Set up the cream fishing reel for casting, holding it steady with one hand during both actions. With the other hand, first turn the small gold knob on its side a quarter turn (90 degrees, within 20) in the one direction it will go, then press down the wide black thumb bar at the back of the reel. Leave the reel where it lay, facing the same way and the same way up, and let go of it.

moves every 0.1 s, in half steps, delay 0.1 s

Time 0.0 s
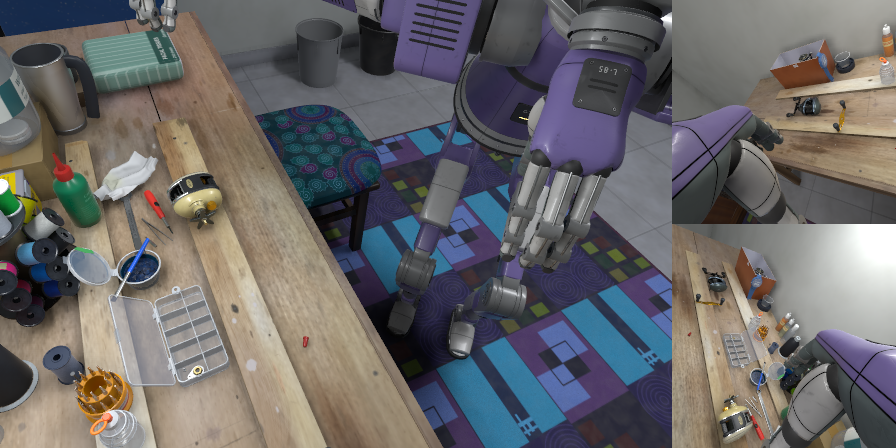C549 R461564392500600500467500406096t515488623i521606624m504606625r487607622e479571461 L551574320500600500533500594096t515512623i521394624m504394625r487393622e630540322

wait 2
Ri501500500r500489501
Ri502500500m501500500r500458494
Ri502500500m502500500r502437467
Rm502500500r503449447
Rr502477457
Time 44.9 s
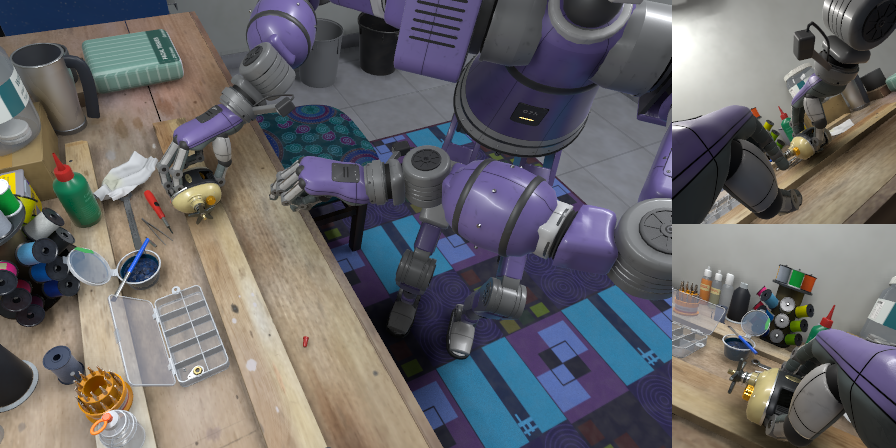C549 R454634379486590459416467457037t519526622i524574625m505582626r490543556e497586483 L491630372436577507577563508014t515474624i515432625m506457574r490460566e601597327

R500510500
R499508498t500520494i499490498m500482494
Rt500507499i500496500m500494499
Rt500499500i500501500m500501500
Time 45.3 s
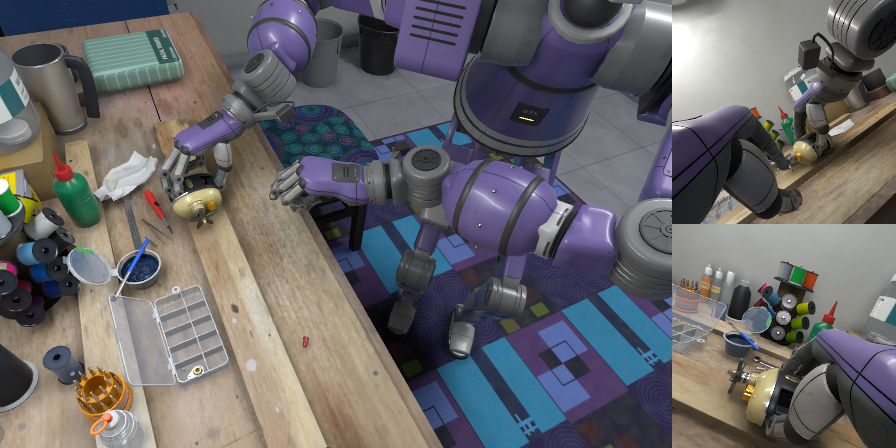C549 R453636379485590458416466457037t518526622i524574625m504582626r490543556e497588483 L491630372436577507577563508014t515474624i515432625m506457574r490460566e601597327

R500498500502500499500i500501500m500502500
R500498500503500497500t501498500i500501500m500503500
R500498500504500494500t501498500i500502500m500503500
R499496503503500492500t500492501i499506500m501506500r500499501
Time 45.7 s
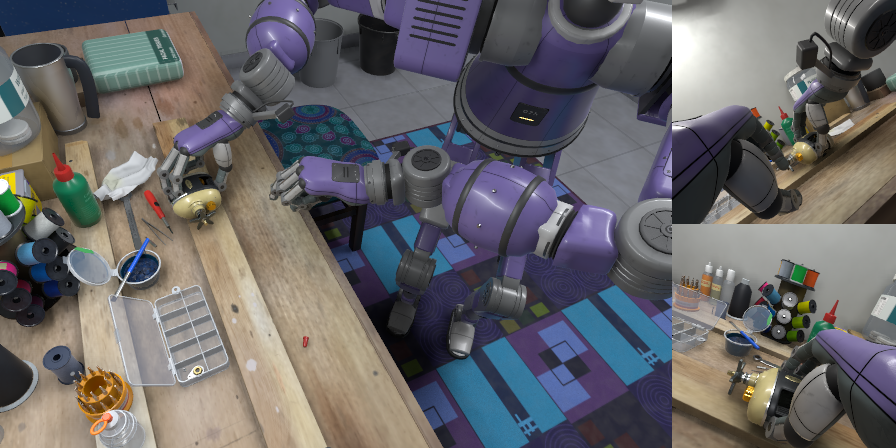C549 R453636379487591460416468456042t518524623i525577625m504584626r490543556e497587482 L491630372436577507577563508014t515474624i515432625m506457574r490460566e601597327

R499494503505500491500t498482502i499513500m502513499r500499505
R498494501509500491500t497476501i499520499m502518498r500499505
R500496500514502491500t497484501i499519499m503517498r500499505
R500496500515502493500i498513498m503512498r500499505
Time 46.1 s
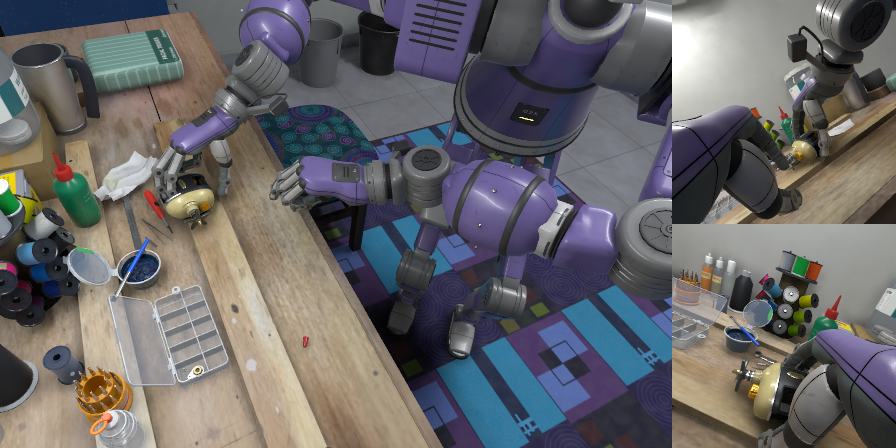C549 R453635380493593465414476455078t516504624i524593625m505599625r490542561e494583481 L491630372436577507577563508014t515474624i515432625m506457574r490460566e601597327

R500494500520500495500r500499504
R500494500522498496500i498502500m502501500r500499503e480494481
R498496501522494496500i498500501m502498501
R497498503522488496500i498497501m502496501e484500483
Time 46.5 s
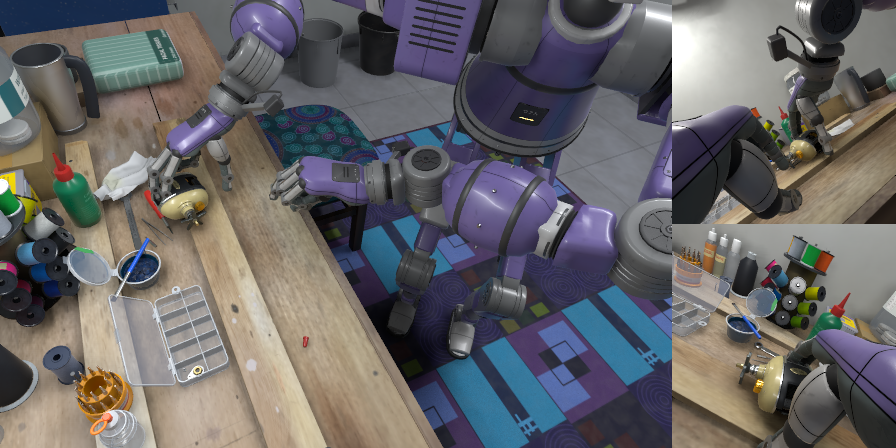C549 R454635380496597477413485453090t515500625i524602624m506608624r490541565e490580477 L491630372436577507577563508014t515474624i515432625m506457574r490460566e601597327

R495500504523482498500i498496501m502495501e487502486
R494500505520478500500i498495501m502494501
R492502506516478501500i498495501m502495501
R493504508513478500500i498495500m502495500
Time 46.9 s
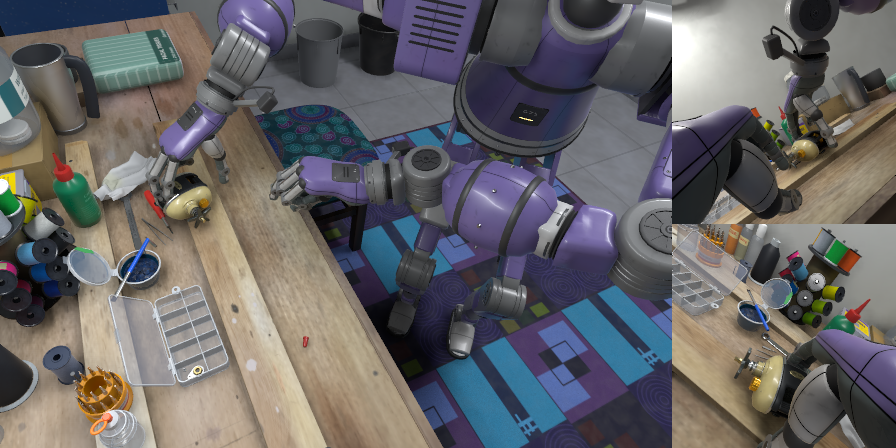C549 R453634382499600494421496439085t515500625i524598625m506602625r490540566e487580474 L491630372436577507577563508014t515474624i515432625m506457574r490460566e601597327

R493506508510482498500
R494506507505488497500i498496500m502496500
R497506503504494498500i498497500
Ri498497500m503497501
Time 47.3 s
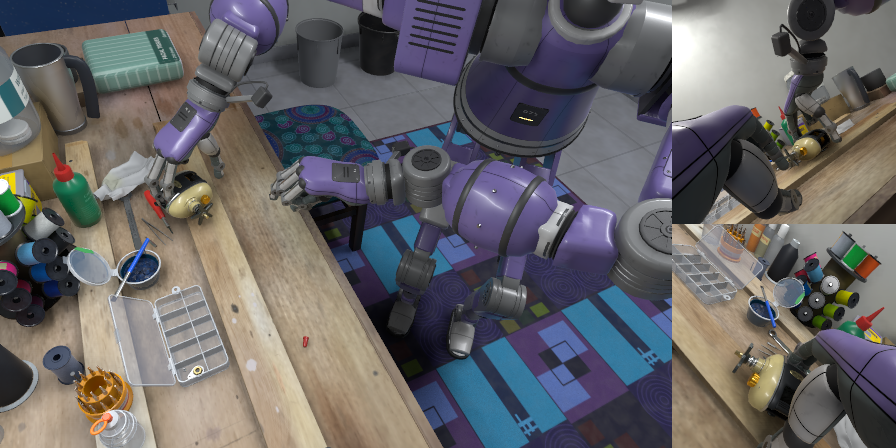C549 R451635383500600499428499430082t515500625i524595625m506599625r490540566e487579474 L491630372436577507577563508014t515474624i515432625m506457574r490460566e601597327

hold
R501504502
Ri498497501
R505504502500506500500
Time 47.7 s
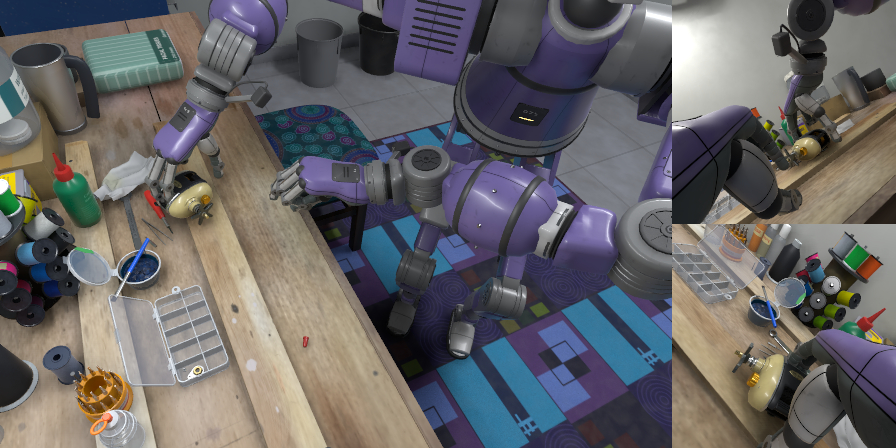C549 R451635383500600500429499430082t515500625i524594625m506599625r490540566e487579473 L491630372436577507577563508014t515474624i515432625m506457574r490460566e601597327

R509504500499514503500
R514506498500520504500
R517506499498526505500m502498500
R521504497498528505500
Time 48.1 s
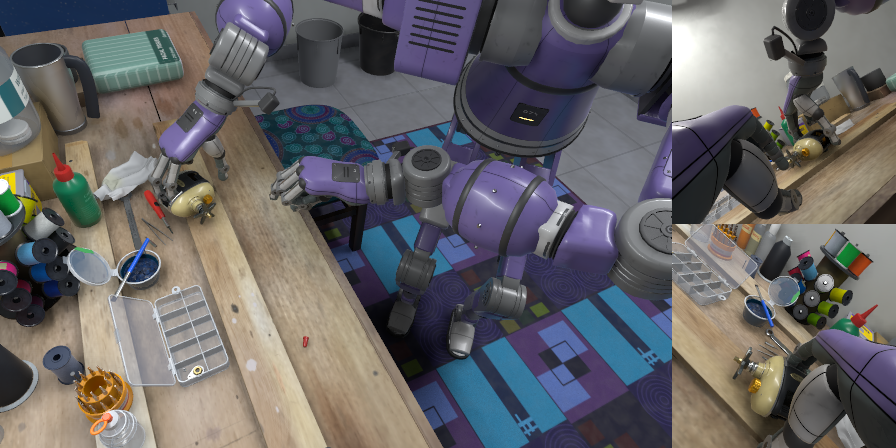C549 R453635382497600499423497436081t515500625i524593626m507599625r490540566e487579473 L491630372436577507577563508014t515474624i515432625m506457574r490460566e601597327

R518502496499526507500
R515500495499522507500m502499500
R512500497498518505500i498500500
R506496499i498501500
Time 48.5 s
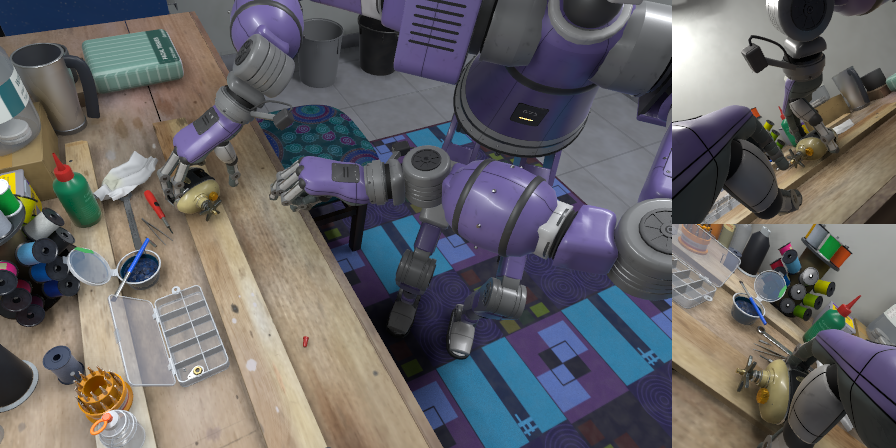C549 R456635382491600498412491453080t515500625i524591626m507598625r490540566e485580470 L491630372436577507577563508014t515474624i515432625m506457574r490460566e601597327

R502492499i498502500
R500488500
R500486500i498503499
R500486500i498504499m501499500
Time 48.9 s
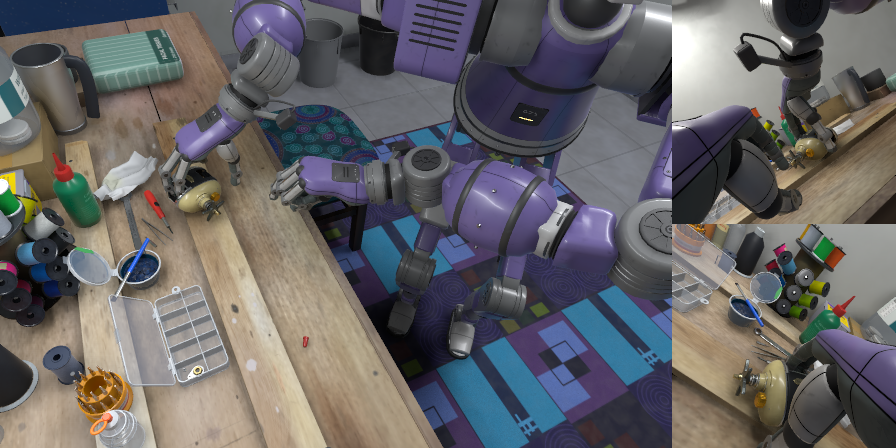C549 R457633382491600498411491455080t515500625i524591626m507599625r490540566e484580470 L491630372436577507577563508014t515474624i515432625m506457574r490460566e601597327

R500490500
R500494500i498504499
Ri498504499
Ri498504499
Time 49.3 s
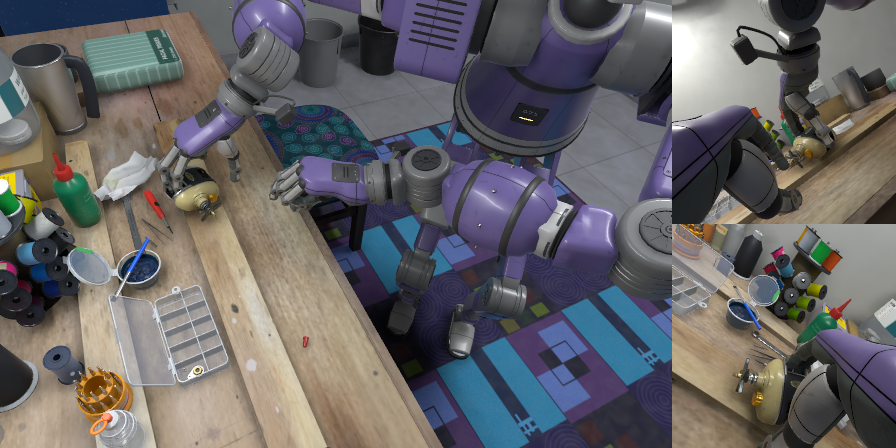C549 R457631382491600498411491455082t515500625i523593625m506600625r490540566e484580470 L491630372436577507577563508014t515474624i515432625m506457574r490460566e601597327

hold
Rm502497500
hold
Rm502496500
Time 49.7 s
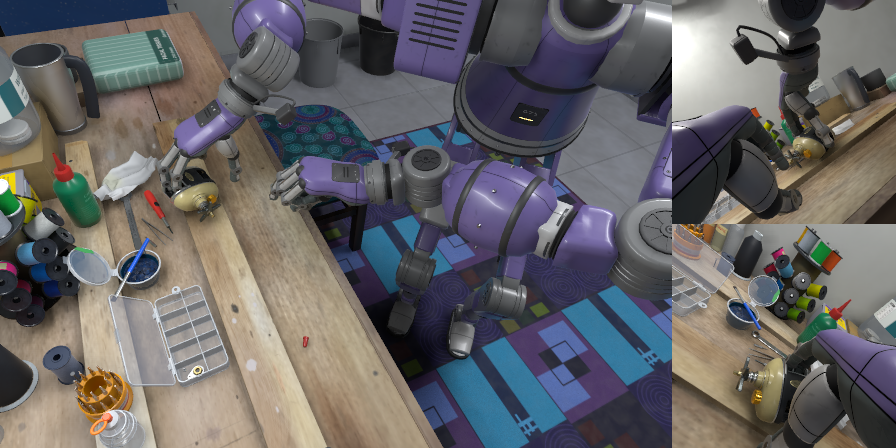C549 R457631382491600498411491455082t515500625i523594625m506601625r490540566e484580470 L491630372436577507577563508014t515474624i515432625m506457574r490460566e601597327

R498500501500498500500
R495502504499492498500i498503500m502496500
R493506510499482498500m502496500
R489508514499474498500e523498531
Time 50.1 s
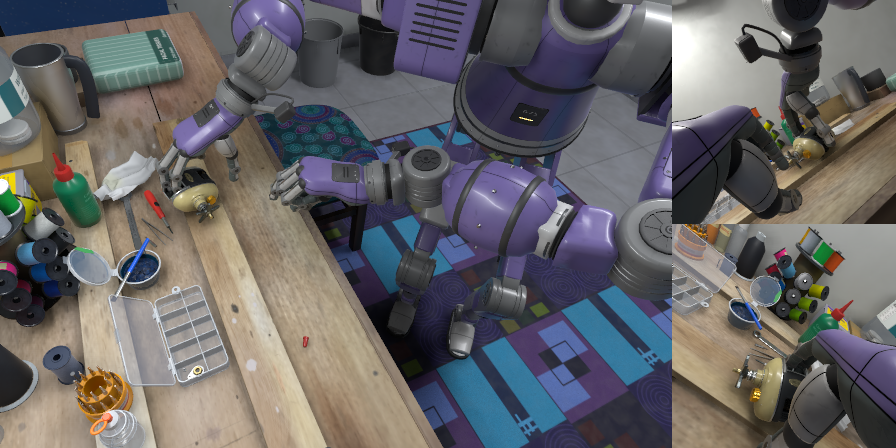C549 R456632382491600498413492451082t515500625i523594625m506600625r490540566e485581471 L491630372436577507577563508014t515474624i515432625m506457574r490460566e601597327

R485508516499468498500m502496500e523494531
R482508517500464496500e525498530
R482506517498466496500i499502499e520508524
R484504514499470498500m502497501e516510517
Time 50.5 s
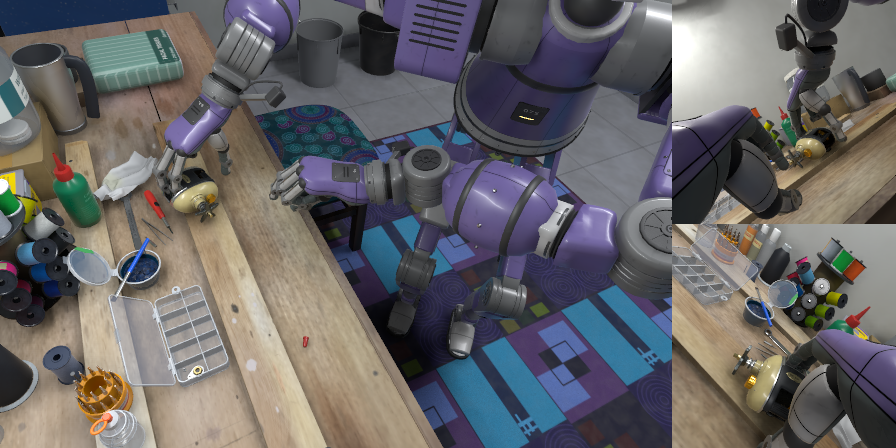C549 R454633385494600497425493434082t515500625i524595626m506598625r490540566e490580477 L491630372436577507577563508014t515474624i515432625m506457574r490460566e601597327

R487502510499476498500
R492500506500484500500i498500500
R495500504500492500500m503499500
R498498501500496500500
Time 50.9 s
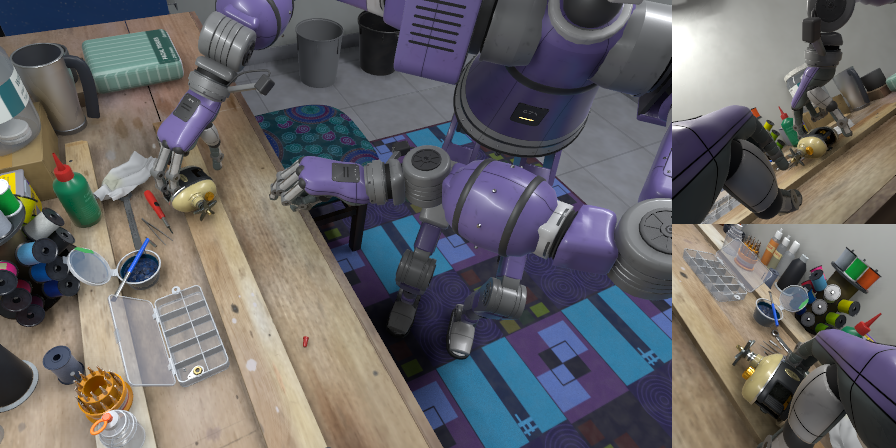C549 R451634387496600495439494421081t515500625i524595625m506597626r490540566e492581480 L491630372436577507577563508014t515474624i515432625m506457574r490460566e601597327

Ri497500500m503500500
R500500500i497500500
Rm503501500
Ri497499500
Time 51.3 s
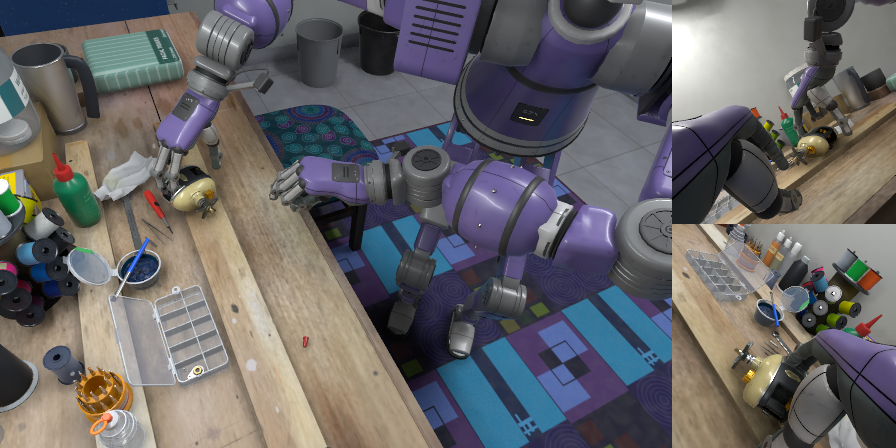C549 R451634388496600495440494420081t515500625i524595625m506598626r490540566e493581480 L491630372436577507577563508014t515474624i515432625m506457574r490460566e601597327

hold
hold
Rm502500499
hold
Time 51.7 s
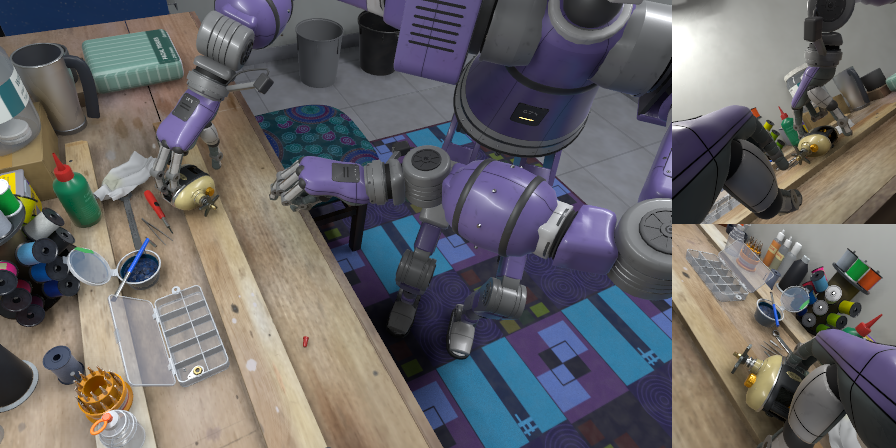C549 R451634388496600495440494420082t515500625i524594625m506598626r490540566e493581480 L491630372436577507577563508014t515474624i515432625m506457574r490460566e601597327

Rm502500499
Ri497499500
Rm503500500
hold
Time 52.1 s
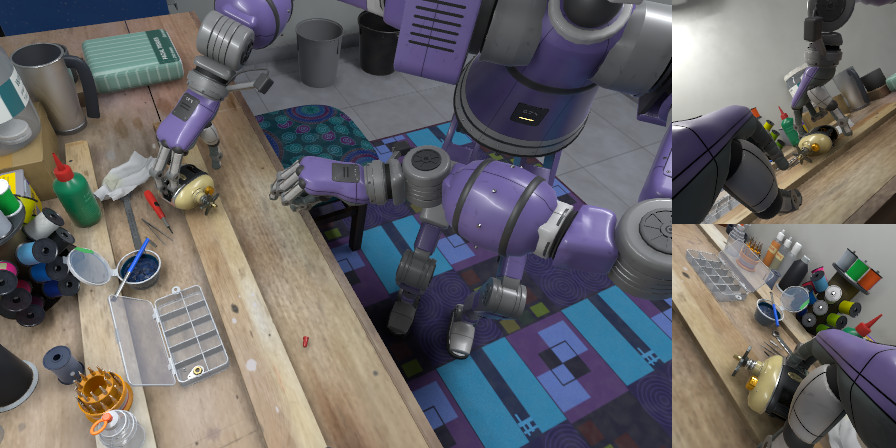C549 R451634388496600495440494420082t515500625i524594625m506599625r490540566e493581480 L491630372436577507577563508014t515474624i515432625m506457574r490460566e601597327

hold
Rm502500500
hold
hold
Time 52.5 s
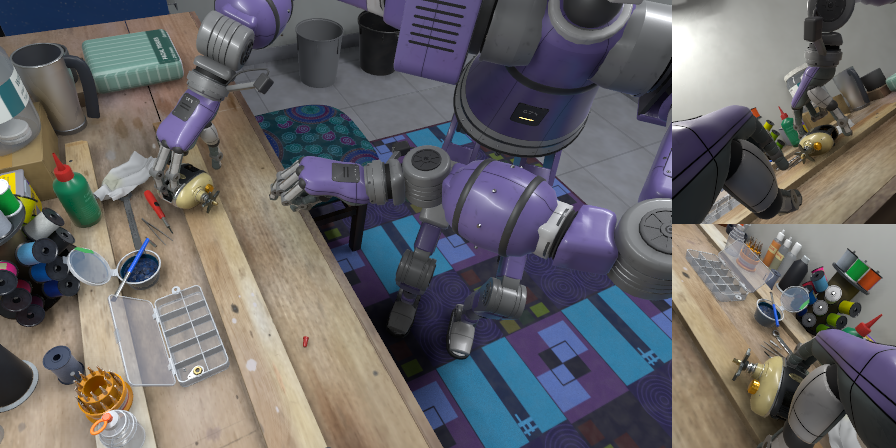C549 R451634388496600495440494420082t515500625i524594625m506599625r490540566e493581480 L491630372436577507577563508014t515474624i515432625m506457574r490460566e601597327

hold
Rm502500501
hold
hold
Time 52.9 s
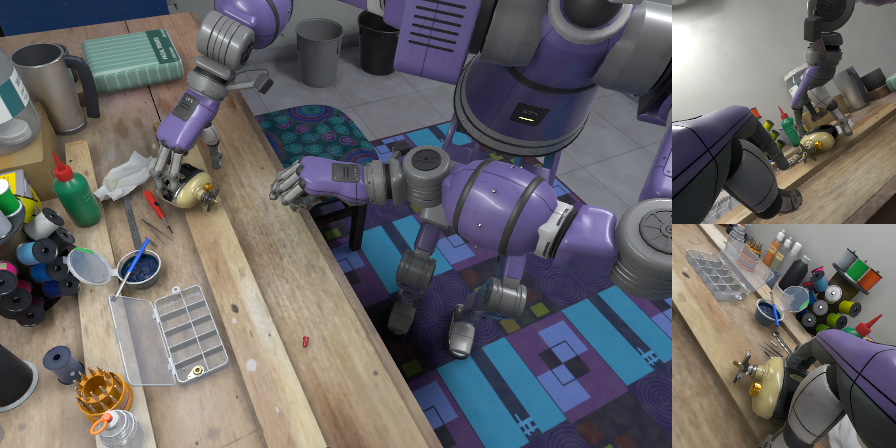C549 R451634388496600495440494420082t515500625i523593625m506600625r490540566e493581480 L491630372436577507577563508014t515474624i515432625m506457574r490460566e601597327

Rm502499500
hold
hold
hold
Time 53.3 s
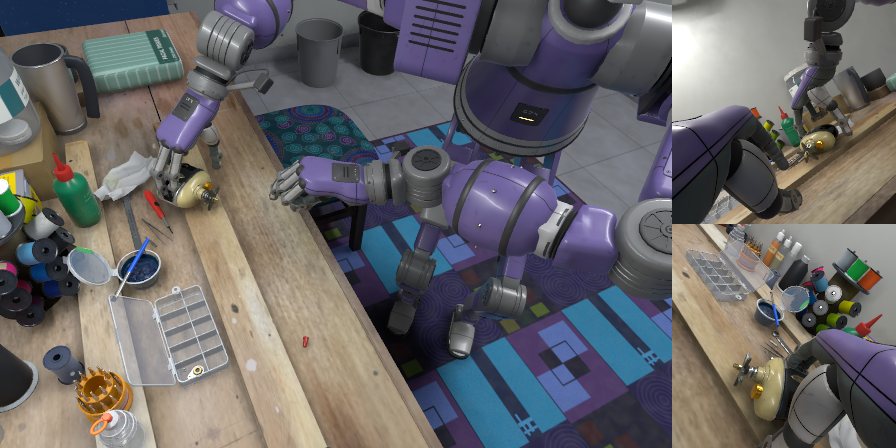C549 R451634388496600495440494420082t515500625i523593625m506600626r490540566e493581480 L491630372436577507577563508014t515474624i515432625m506457574r490460566e601597327

Ri498501500
Rm502498499 Lt512494500i500496501m500501504r500500501
Lt536479494i500467498m499491529r500503513
Lt549460479i503444487m497450551r497479545
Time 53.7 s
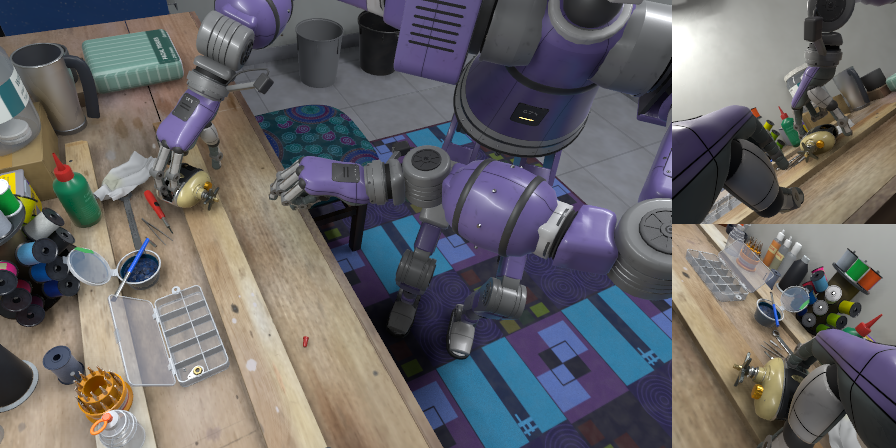C549 R451634388496600495440494420082t515500625i523593625m506600626r490540566e493581480 L491630372436577507577563508013t518472624i515432626m506457575r490460566e601597327

Ri498501500 Lt538446463i509437474m498405534r494429549
Lt505442456i509460478m499405502r493398518
Lt489460469i508479484m500441480r495416486
Lt490479481m501481486
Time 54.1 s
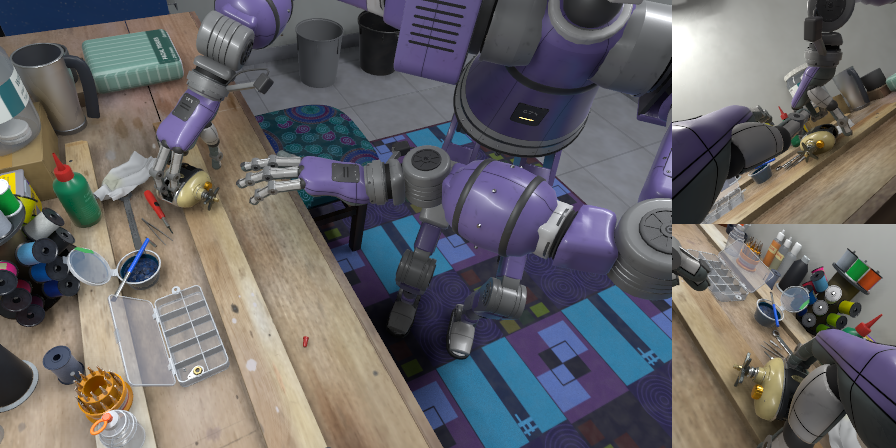C549 R451634388496600495440494420082t515500625i523593626m506599625r490540566e493581480 L491630372436577507577563508032t566409584i524363603m504362616r483377615e601597327

Lt496494495i503500500m501503502r500490491
Rm502498501 Lt498506508i502509509m500542519r501521514
Ri498502500 Lt491515516i502520516m501592501r505576518
Lt481521518i502525517m501596456r507603480
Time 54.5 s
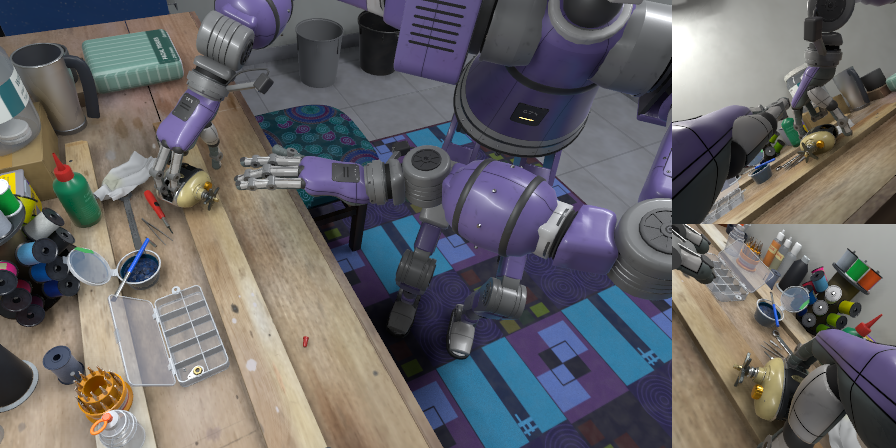C549 R451634388496600495440494420082t515500625i523593626m506599625r490540566e493581480 L491630372436577507577563508020t557398576i527362603m504365617r483360604e601597327

Rm502498500 Lt478517511i502517510m501560438r506577444
Ri499501499 Lt485510505i501511505r503532447
Lt492502499i500507503
Lt499503502m500500496r500500493
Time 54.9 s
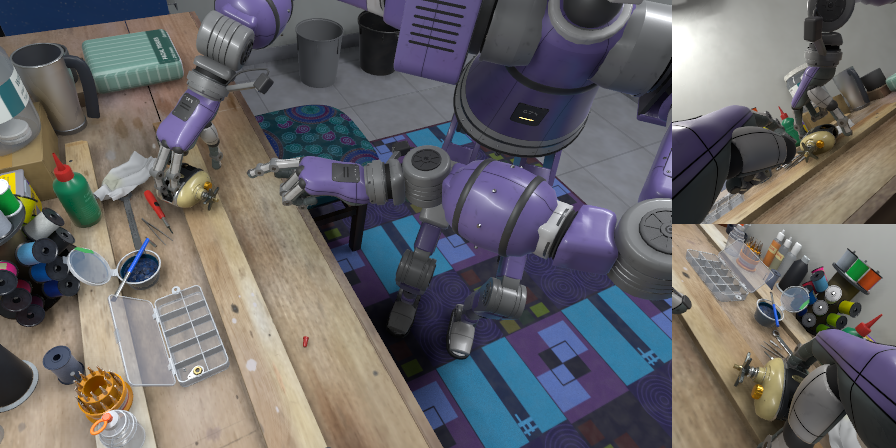C549 R451634388496600495440494420082t515500625i524593626m506599626r490540566e493581480 L491630372436577507577563508000t534420594i530387619m506460566r490463565e601597327

Rm502498500 L498500501t500502501r500499495
R503500501 L486502504496500502500t500503501e491510509
R503500503 L472504511492502502500e481520520
R507500506500502500500i498502500 L452508520483504501500e466528536
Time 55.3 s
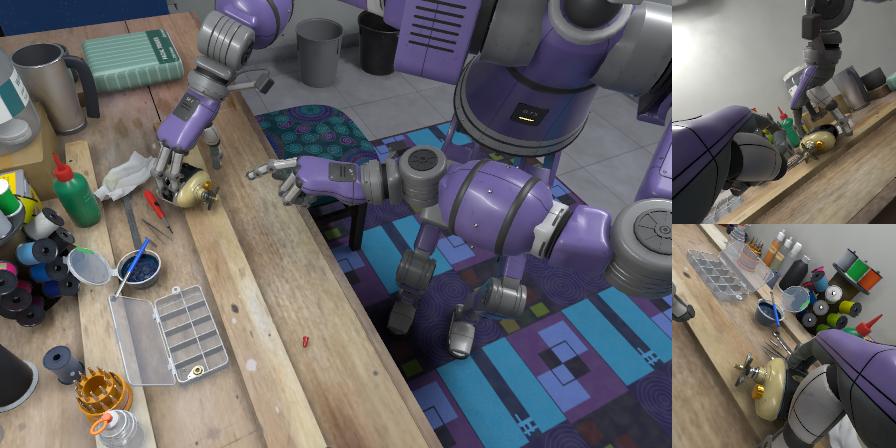C549 R451634388496600495440494420082t515500625i524593625m506599626r490540566e493581480 L489631373436576506577564507000t533422595i529391621m506460564r490463559e600598328

R510500507500504500500 L437512527478506504500e452532549
R510500507500504500500 L429514528476506505500e449532557
R511500506 L431514527476506505500e452532562
R509500505500502500500m502497499 L440512523482504504500e461530560
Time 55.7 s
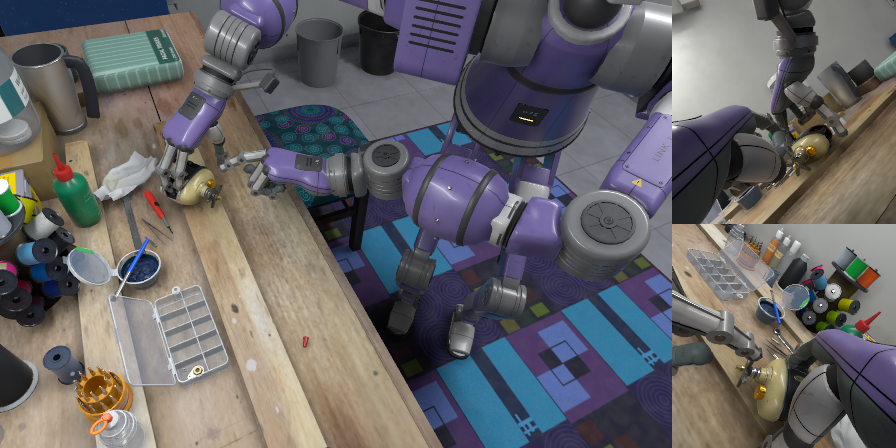C549 R453634389496600495438494422082t515500625i524594625m506599626r490540566e494581481 L475633378434575496575565493000t533422594i529391621m506460564r490462559e591604338

R506500504500502500500 L455512516490502502500e472526548
L470510512e484520536
L483506506e491516524
L492504502500500500500e497510512
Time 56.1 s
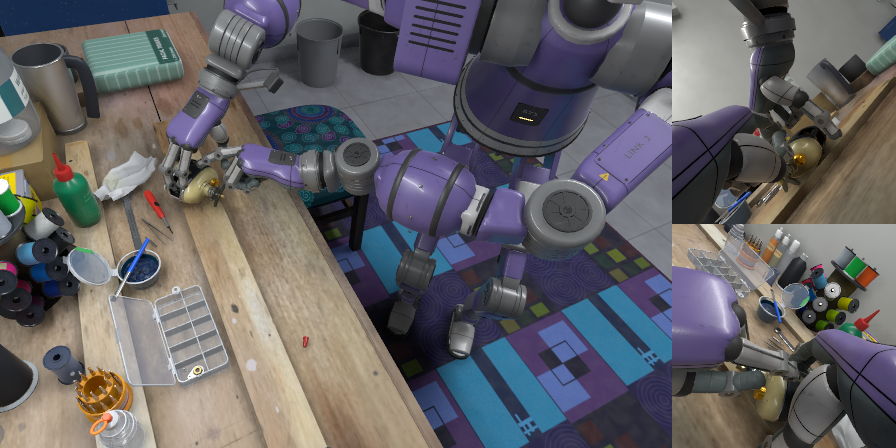C549 R454634390496600496437494422082t515500625i524594626m506599625r490540566e495581482 L466635381433574492575566488000t533422594i529391621m506460564r490462559e584609348

hold
hold
Rm502498501
Ri498502499 L500500500499500498500
L502502499496504491500e495484494
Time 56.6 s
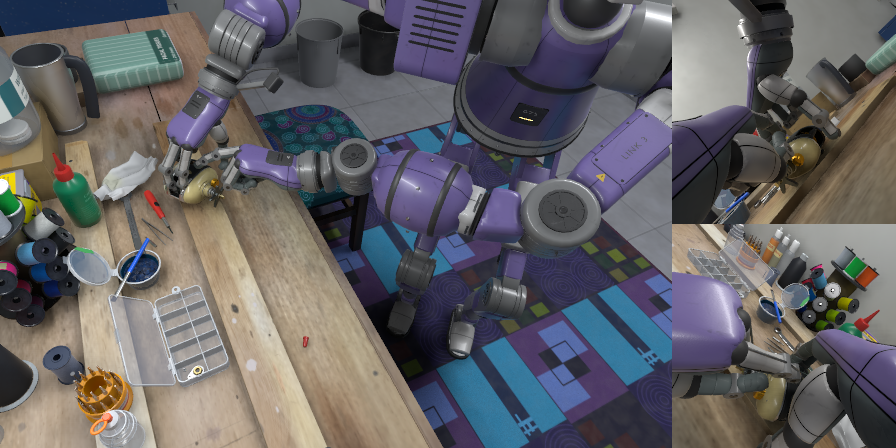C549 R454634390496600496437494422082t515500625i524594626m506599625r490540566e495581482 L465636381433574492575566488000t533422594i529391621m506460564r490462559e584611350

L505504497494506483500e498500501
L504508498495506485500e503518512
Rm501497500 L503512501
L500512500
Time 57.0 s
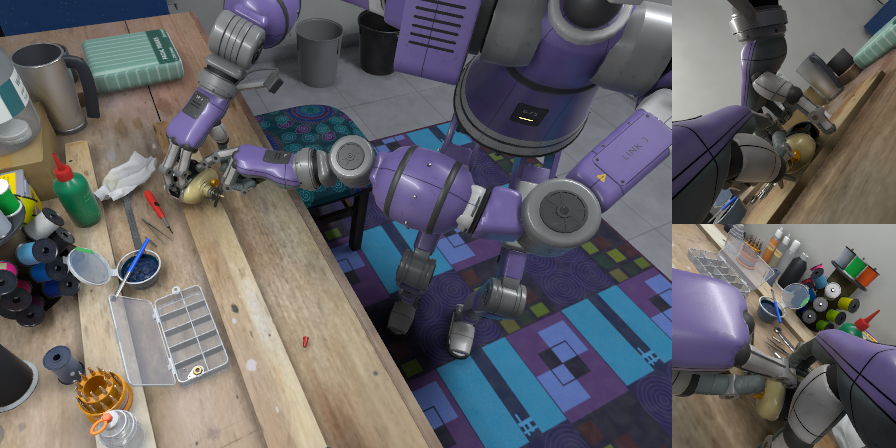C549 R454634390496600496437494422082t515500625i524594625m506599625r490540566e495581482 L466637381439579492579559484000t533422594i529391621m506460564r490462559e583611350

R501500502 L500512500
hold
Ri499501500m502497500
L499506498i500504502
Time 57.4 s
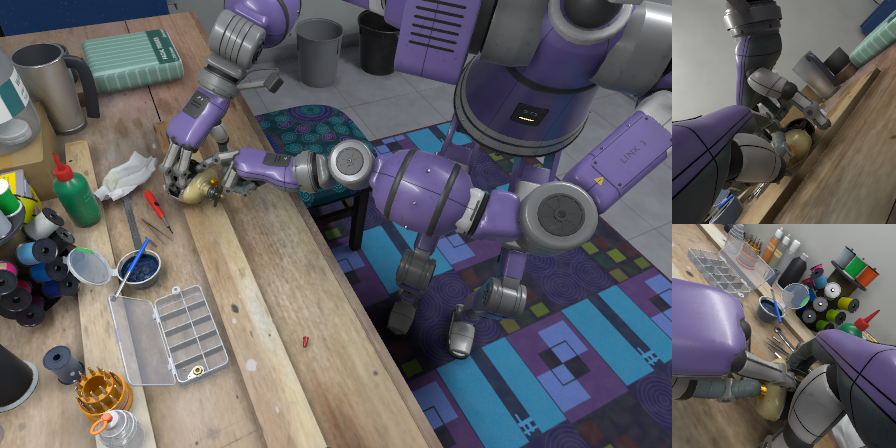C549 R454634390496600496437494422082t515500625i523594625m506599625r490540566e495581482 L466638381440580492579558483000t533422594i529387620m506460564r490462559e584613351

hold
Li500505502
Ri499500501 L500508500i500507503
Rt500497500i499503501m502500500 L500512500i500508503e502510508
R499498498i499504500
R496498495t500495499i498506499m502502500 Li500510504
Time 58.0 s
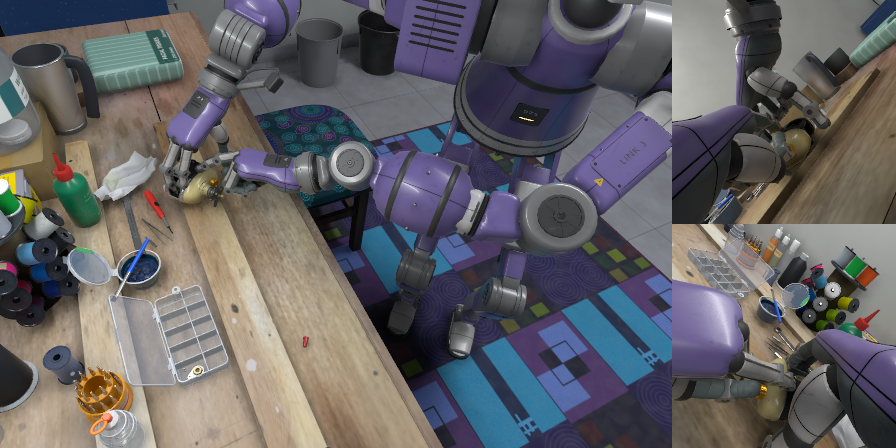C549 R454634390496600496437494422083t515500625i524595626m506600625r490540566e495581482 L466639381440579493579559483000t533422594i529386620m506460564r490462559e584614352

R494496492t500496500i498507499m502504500
R494496492t500496500i498509499m502505500 Li501511504
R494496492t500497500i499510498m503505500
R491494491i498509497m503505499 Li502512504
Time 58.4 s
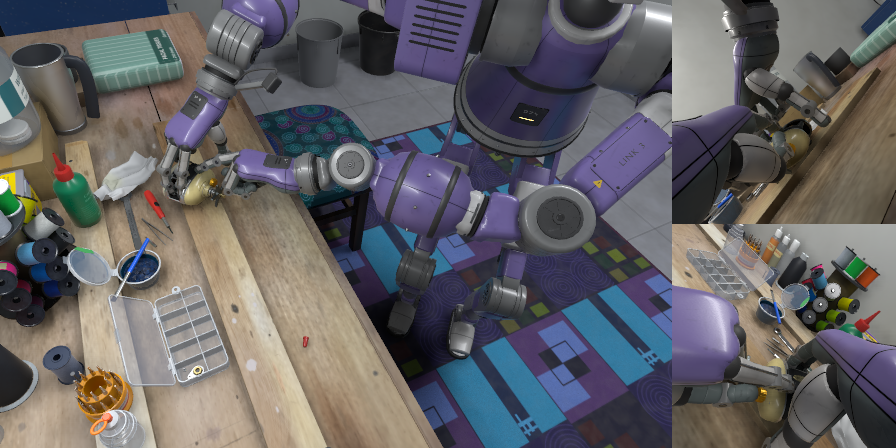C549 R453634389496600496437495422093t515493624i524598626m506603626r490540566e494581481 L466639381439579493579559483000t533422594i527385620m506460564r490462559e584615352

R491496491t500499500i498508497m503505499 Li502513504
R495498494i498506498 Li501510503
R497498497
Ri497502499m502498500 Li499503501
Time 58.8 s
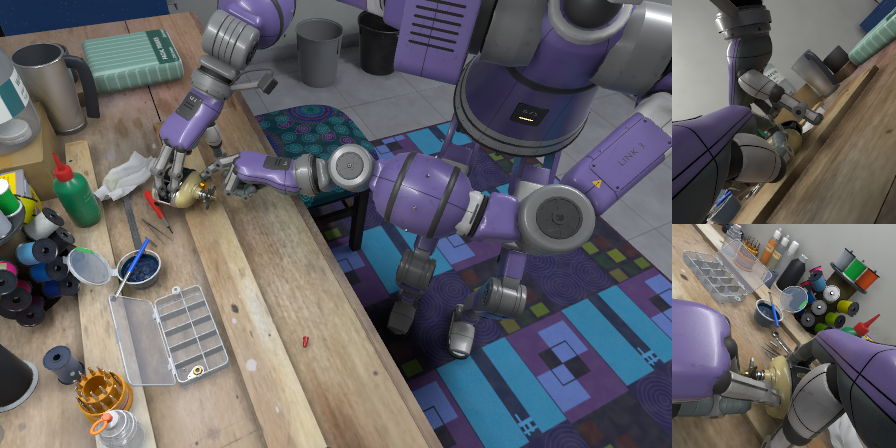C549 R452633387496600496437494422096t515492624i524605624m506610625r490540566e493581480 L466640381440580492580558483000t533422594i529397624m506460564r490462559e584615352

R500500500m502496501 Li499493498
Ri497500500 Li499491497
Rm502495501
Ri497500500 Li500496499
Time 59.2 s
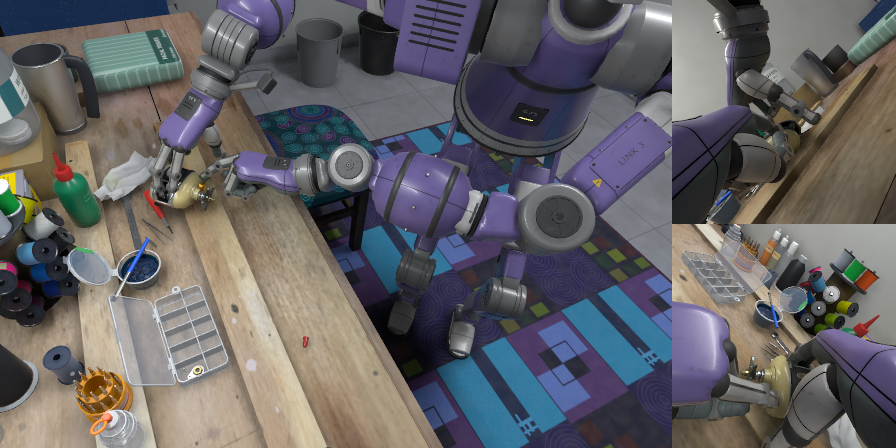C549 R452633387496600496437494422096t515492624i524605624m506610625r490540566e492581479 L466640381441580492580558483000t533422594i529394623m506460564r490462559e584614352

Ri497500500m503495501
Ri497500500m503495501
hold
Ri497500500
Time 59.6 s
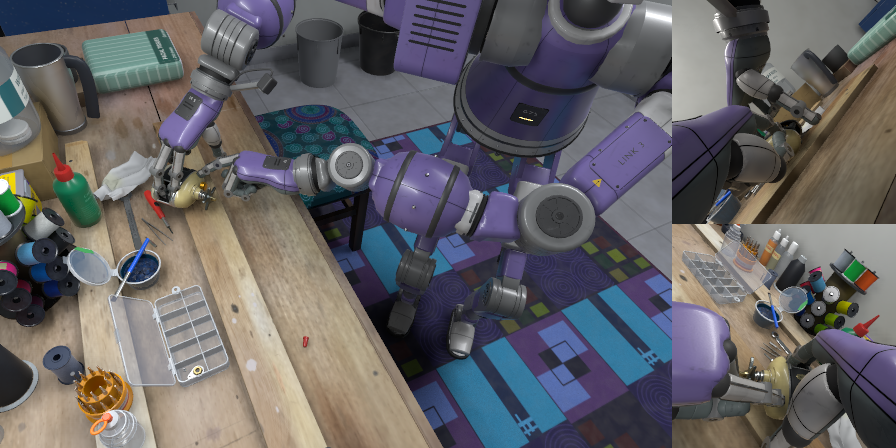C549 R452633387496600495437494422096t515492624i524603625m506607625r490540566e492581479 L466640381441580492580558483000t533422594i529390622m506460564r490462559e584614352

Rm503496501 Li500499499
L502498499
L506490499i500500499
Rm503496500 L512480501
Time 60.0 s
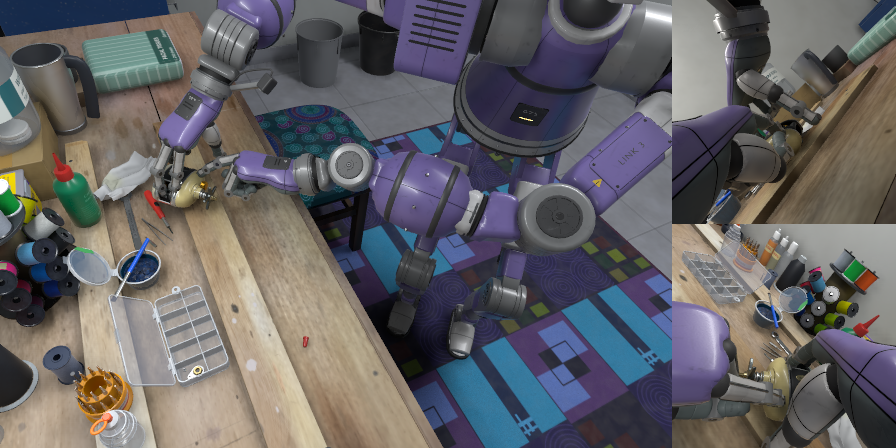C549 R452633387496600495437494422096t515492624i524602626m506606626r490540566e492581479 L467640381441580492580558483000t533422594i529390621m506460564r490462559e584614352

L521472502
R502500499500502500500m503497500 L531470495501498502500i500500501
R505500497500508500500i497502499 L545478484502492504500
R510500493500514500500 L559488471503488503500
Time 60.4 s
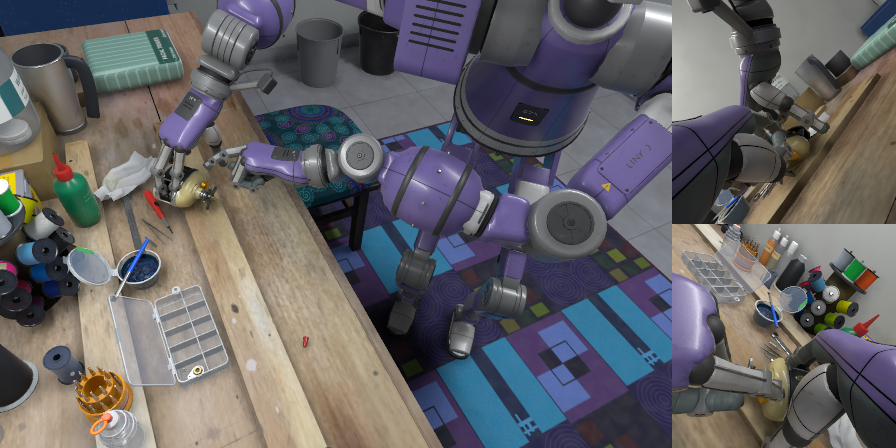C549 R452633387496600496437494423096t515491624i524601626m506605625r490540566e492581479 L471635380440580492580558483000t533422594i529390621m506460564r490462559e587614348

R516502488500520500500m503498500 L567496463504486505500e560534472
R520502486500526500500i497504498 L568502462504484505500e564534477
R521502484500528500500i498506497 L568502462504484505500
R521502484500530500500i498507497m503498500 L567502463504484505500
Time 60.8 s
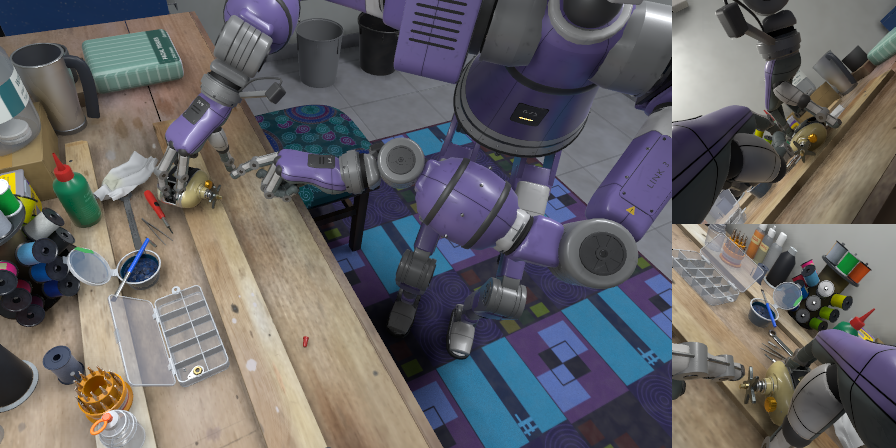C549 R455634385496600496426494433096t515491624i523598627m506606625r490540566e491582478 L484633373439578488579561493000t533422594i529390622m506460564r490462559e600621343

R518500483500530500500i498507496m503498500 L552502469503488503500e550516484
R518500483500530500500i498509495 L538502478501492502500e534504482
R518502481500528500500i498509495 L519500489
R514500483500528500500
